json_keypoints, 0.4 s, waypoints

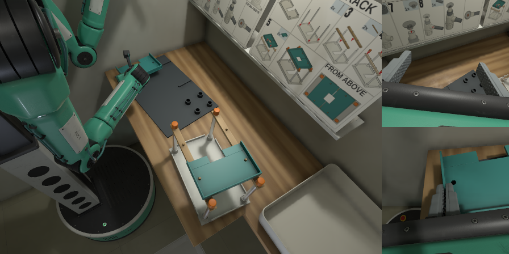R 324 185 868, -7 78 -62, 100 10 0, 3. L 556 155 1233, 75 -45 -48, -54 -84 -6, 110. Base. Camera 137 -609 1610, 34 44 -83, 84 -54 6
{"right": {"points": [332.6, 91.2, 943.4, 312.3, 183.4, 868.4, 335.7, 185.7, 868.6]}, "left": {"points": [465.6, 209.9, 1290.7, 520.4, 101.0, 1229.4, 591.1, 209.9, 1237.0]}, "base": [0.0, 0.0, 0.000]}

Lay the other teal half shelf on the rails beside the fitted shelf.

{"right": {"points": [388.2, 34.3, 989.1, 332.0, 110.1, 914.3, 349.2, 120.3, 914.4]}, "left": {"points": [466.0, 209.8, 1290.5, 520.8, 101.0, 1229.1, 591.5, 209.8, 1236.8]}}
